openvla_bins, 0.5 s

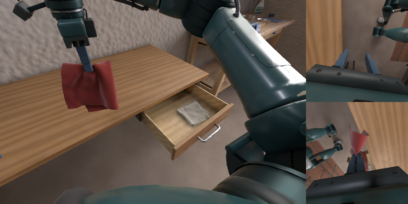R -182 -99 374, -1 73 68, -40 -63 67, 3. L -400 160 327, 9 70 71, 48 60 -64, 50. Base. Head -29 43. Camera 1302, 0 -73 -68

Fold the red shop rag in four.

128 128 128 128 128 128 12 128 128 128 128 128 128 117 143 190 98 128 128
